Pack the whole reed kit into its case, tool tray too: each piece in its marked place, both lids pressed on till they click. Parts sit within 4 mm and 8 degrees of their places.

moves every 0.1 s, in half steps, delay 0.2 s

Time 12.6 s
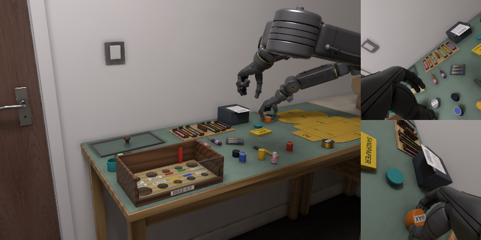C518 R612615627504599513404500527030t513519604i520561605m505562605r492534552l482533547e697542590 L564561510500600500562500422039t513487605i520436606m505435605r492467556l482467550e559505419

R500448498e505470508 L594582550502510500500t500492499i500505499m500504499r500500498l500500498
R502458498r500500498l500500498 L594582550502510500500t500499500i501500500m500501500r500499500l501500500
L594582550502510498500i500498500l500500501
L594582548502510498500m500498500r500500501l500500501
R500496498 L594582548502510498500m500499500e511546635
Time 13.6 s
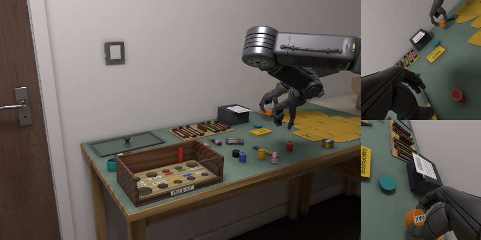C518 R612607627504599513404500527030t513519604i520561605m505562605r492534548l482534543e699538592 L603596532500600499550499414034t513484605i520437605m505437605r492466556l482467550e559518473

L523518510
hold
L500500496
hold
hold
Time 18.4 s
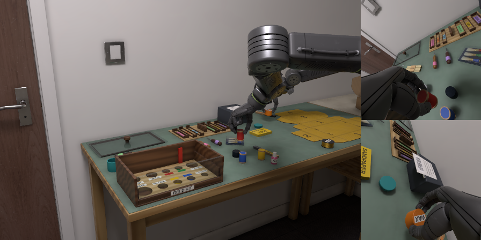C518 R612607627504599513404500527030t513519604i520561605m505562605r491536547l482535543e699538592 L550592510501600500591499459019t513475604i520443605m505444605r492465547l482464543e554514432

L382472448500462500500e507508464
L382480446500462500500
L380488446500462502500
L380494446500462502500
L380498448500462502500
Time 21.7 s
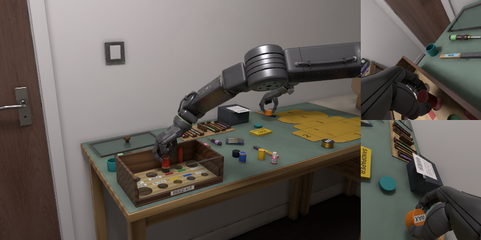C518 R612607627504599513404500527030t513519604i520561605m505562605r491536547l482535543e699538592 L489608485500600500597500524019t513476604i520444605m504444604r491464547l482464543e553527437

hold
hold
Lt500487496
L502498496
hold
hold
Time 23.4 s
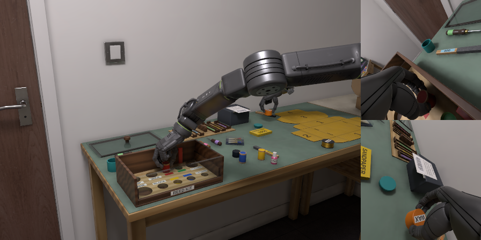C518 R612607627504599513404500527030t513519604i520561605m505562605r491536547l482535543e699538592 L489612485501600500597499524019t512476604i520444605m504444604r491464547l482464543e553529439

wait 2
Lt501493498i499504499m500503499
Lt500501500i500501500m500501500
Li500499500m500499500
Lt500501500i500498500m500498500
Lt500501500i500497500m500497500
Lt500502500i500497500m500497500
Lt500503500
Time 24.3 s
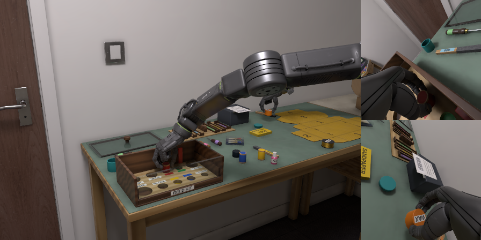C518 R612607627504599513404500527030t513519604i520561605m505562605r491536547l482535543e699538592 L489612485501600500597499524023t512478604i520442605m504442605r491464547l482464543e553529439

Lt500504500r500501503l500501501
Li500499500l501502503
Lt501502500m501499500r501502504l500501504
Lr500501505l500501503
L502500498l501502503
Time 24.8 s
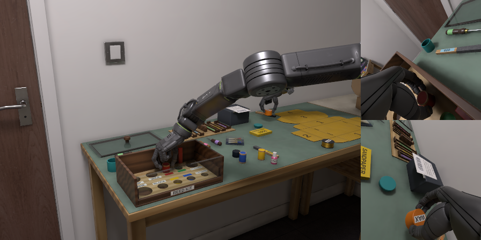C518 R612607627504599513404500527030t513519604i520561605m505562605r491536547l482535543e699538592 L489612485501600500597499524030t512482604i520439605m505440605r491465550l482466544e553529439

Lr500500503l501502503
Lr500500502l500500503
L502496500l500500501
L504490500l500499501
L504476500
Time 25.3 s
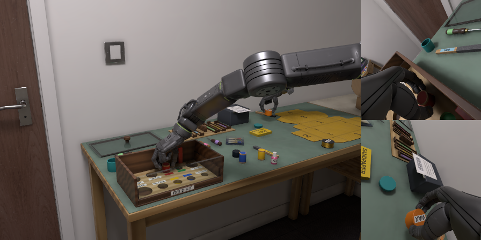C518 R612607627504599513404500527030t513519604i520561605m505562605r491536547l482535543e699538592 L489613485501600500597499524031t513482604i520439605m505439605r492466555l482468549e553530439

L502458498
L502430498
L502400500
L517392507500512502500e501452460
L543408520500534502500e508456451
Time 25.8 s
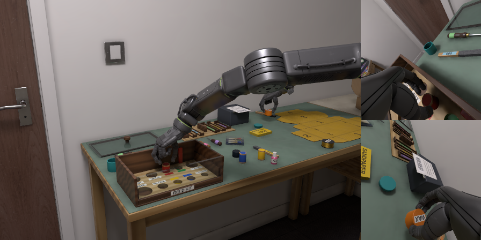C518 R612607627504599513404500527030t513519604i520561605m505562605r491536547l482535543e699538592 L489605485500600500597500524031t513482604i520439605m505439605r492466555l482467550e553525435

L567442534500556502500
L587474543500572502500
L594494548500580504500
L598504550502584504500
L600506553502584504500
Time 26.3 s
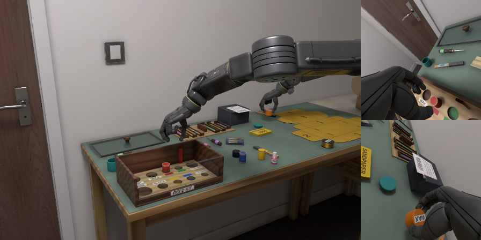C518 R612607627504599513404500527030t513519604i520561605m505562605r491536547l482535543e699538592 L500590491498600500600502492031t513482604i520439605m505439605r492466555l482467550e556519423

Re496502500 L602508553504584502500e508500477
L600516553504584502500e505498486
L598528550504584502500
L588546546504576500500
Re494502499 L575562538502564500500e494526520
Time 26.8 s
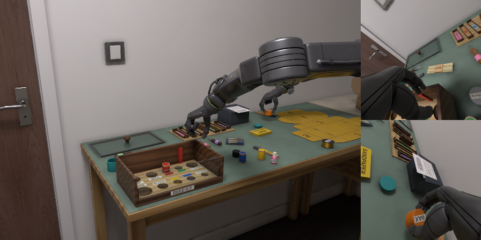C518 R612607626504599513404500527030t513519604i520561605m505562605r491536547l482535543e699538592 L520592502496600503577505436031t513482604i520439605m505439605r492466555l482467550e557520418

L554560525502544500500
L531542513502524500500
hold
hold
hold
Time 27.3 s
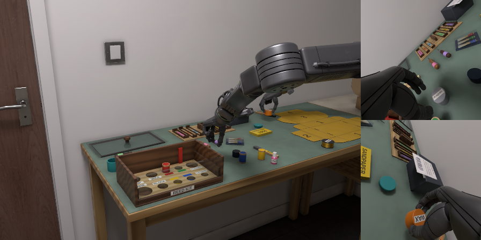C518 R612607627504599513404500527030t513519604i520561605m505562605r491536547l482535543e699538592 L532602509496600505549507413031t513482604i520439605m505439605r492466555l482467550e557524421

hold
Lt500501500i500498500
Lt500507501i499492501m499509495
Lt500517501i497482501m499518483
Lt500523500i495480500m499523468
Lt500521498i495481498m500515465
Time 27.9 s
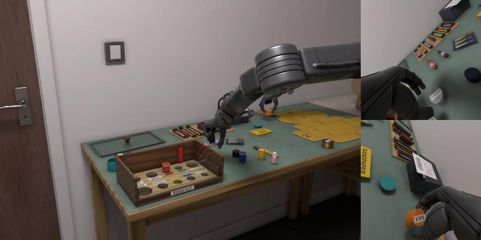C518 R612607627504599513404500527030t513519604i520561605m505562605r491536547l482535543e699538592 L532603509497600506549507413037t513489605i519430607m505449598r492466555l482467550e557524421

Rt501510498 Lm500506478
Li497495498m501500490
Lm501500496
Li499498499
hold
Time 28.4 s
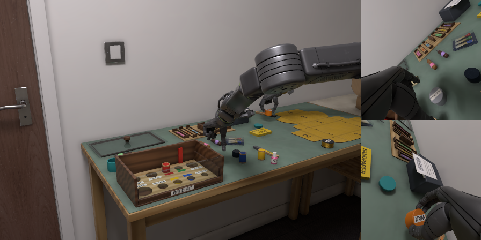C518 R612607627504599513404500527030t513519604i520561605m505562605r491536547l482535543e699538592 L532603509497600506549507413059t513510603i513414605m505463563r492466555l482467550e557524421

Lt501497501i503497500
Lt502488503
Lt502485503i504497499
Lt501484503i503494498
Lt501484501i503494497
Lt502484500i502494497
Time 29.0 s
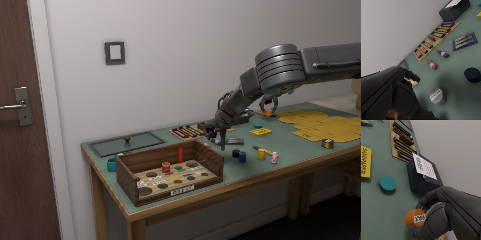C518 R612607627504599513404500527030t513519604i520561605m505562605r491536547l482535543e699538592 L532603509497600506549507413047t514496607i517410604m505463562r492466555l482467550e557524421

Lt502484500
Lt502486499i500497499
Lt502486498
Lt501489498i500497499
Li500497498
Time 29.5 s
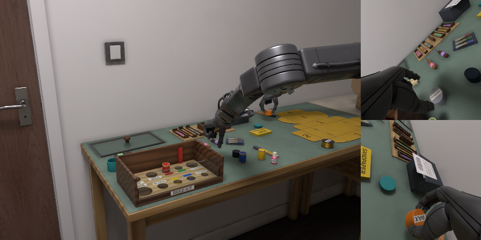C518 R612607627504599513404500527030t513519604i520561605m505562605r491536547l482535543e699538592 L532603509497600506549507413026t517473606i518405602m505463562r492466555l482467550e557524421

Lt500495499i500497499
hold
hold
hold
Lt500499499
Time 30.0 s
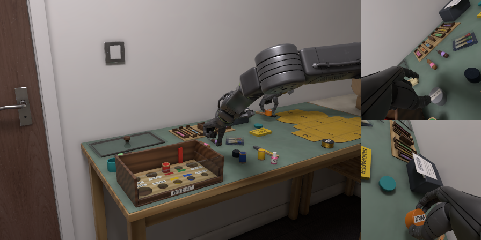C518 R612607627504599513404500527030t513519604i520561605m505562605r491536547l482535543e699538592 L532603509497600506549507413019t518464604i519402600m505463562r492466555l482467550e557524421

hold
Lt500499499
Lt501498499
Lt501497499
Lt501497499
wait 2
L504532498500502500500t500499499
L506564499
L506576499
L504564498
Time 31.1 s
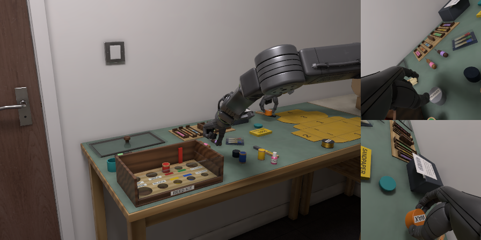C518 R612607627504599513404500527030t513519604i520561605m505562605r491536547l482535543e699538592 L533607509497600506548507413015t519460602i519402600m505464562r492466555l482467550e556526422

L502546498
L504536498
L504524498t500501500
hold
Lt500502501
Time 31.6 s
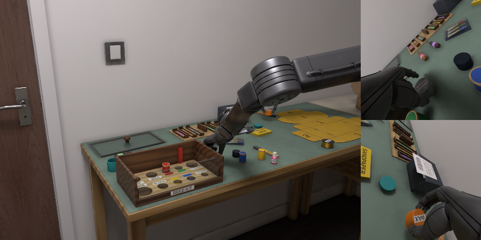C518 R612607627504599513404500527030t513519604i520561605m505562605r491536547l482535543e699538592 L533618508497600506548506412015t519460602i519402600m505464562r492466555l482467550e556532425

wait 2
Lt500502501i500506503
Rt499510498 Lt500502501
Lt500503501i500506503
Li500507503
Li500505502
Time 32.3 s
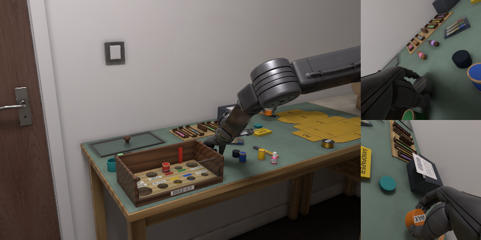C518 R612607627504599513404500527030t513519604i520561605m505562605r491536547l482535543e699538592 L533618508497600506548507412016t518464603i519406602m505464562r492466555l482467550e556533425

Lt500498499
Lt500495498
Lt500493498
Lt499491497
Lt498489496
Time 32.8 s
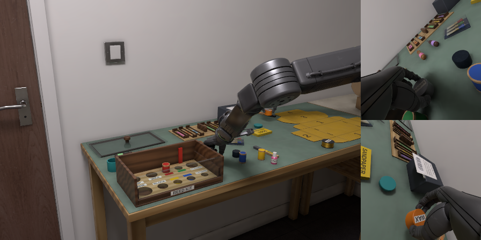C518 R612607627504599513404500527030t512519604i520561605m505562605r491536547l482535543e699538592 L533618508497600506548507412014t518464603i519411604m505464562r492466555l482467550e556533425

hold
hold
Lt500494497
hold
hold
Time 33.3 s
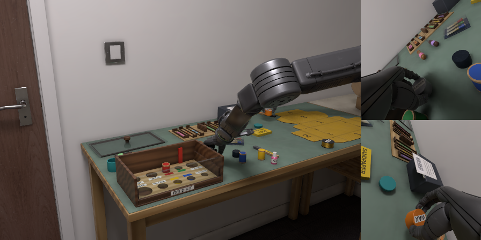C518 R612607627504599513404500527030t512519604i520561605m505562605r491536547l482535543e699538592 L533619508497600506548507412011t516460602i519408603m505464562r492466555l482467550e556533425

Rt501510498
hold
hold
hold
hold
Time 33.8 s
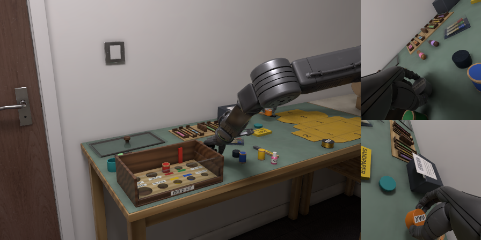C518 R612607627504599513404500527030t513519604i520561605m505562605r491536547l482535543e699538592 L533618508497600506548507412011t515460602i519408603m505464562r492466555l482467550e556533425

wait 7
L502490498
L502480498
L502462500
L500452500
L502460500e499472494
hold
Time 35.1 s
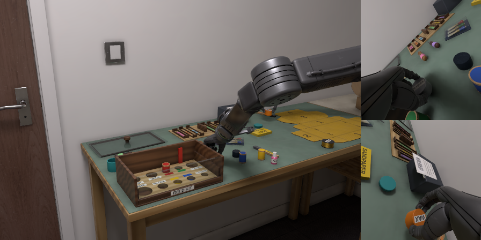C518 R612607627504599513404500527030t513519604i520561605m505562605r491536547l482535543e699538592 L533615508497600506548507413011t515460602i519408603m505464562r492466555l482467550e556530423

hold
hold
hold
hold
L502472498
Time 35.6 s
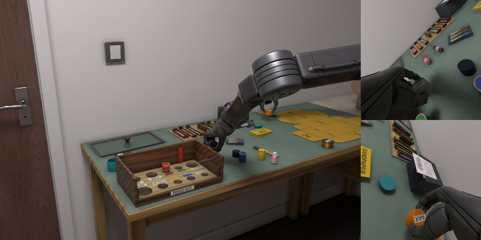C518 R612607627504599513404500527030t513519604i520561605m505562605r491536547l482535543e699538592 L533611508497600506548507412011t515460602i519408603m505464562r492466555l482467550e556528423

L498446498
L487414489502510500500
L476402476502520500500e514464455
L459410462502532500500e514476453
L448430455502540498500
L440458451502544500500
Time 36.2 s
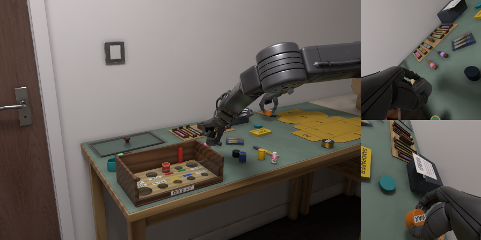C518 R612607627504599513404500527030t513519604i520561605m505562605r491536547l482535543e699538592 L530597506497600506542507410011t515460602i519408603m505464562r492466555l482467550e558521416

L438478453504546500500
L440494453504546500500
L442500453504546500500
L448506455504542500500
L457510462504536500500
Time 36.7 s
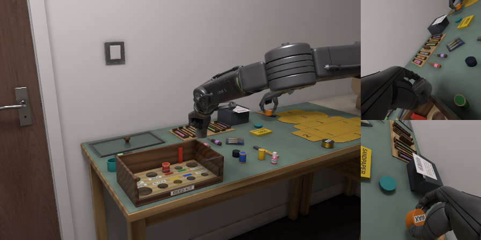C518 R612607627504599513404500527030t513519604i520561605m505562605r491536547l482535543e699538592 L517591496500600508512508401011t515460602i519408603m505464562r492466555l482467550e559524414

L472508476504524500500
hold
L498500496
hold
hold
